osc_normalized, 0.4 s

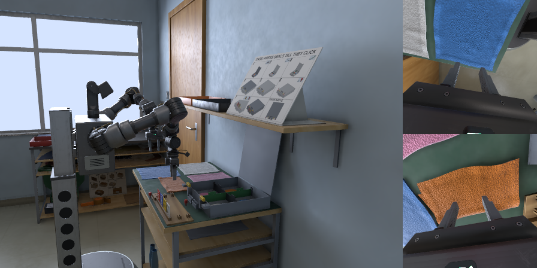R 467 -123 837, 1 0 -100, -11 -99 -1, 55. L 445 219 930, 0 0 -100, -100 5 0, 45. Base. Camera -53 -1699 1381, 40 90 -17, 92 -40 1

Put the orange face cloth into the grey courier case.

[-0.002, 0.008, -0.141, 0.001, 0.005, 0.039, 0.00, 0.038, 0.108, 0.006, 0.002, 0.006, -0.008, 0.19, 0.000, 0.000, 0.000]
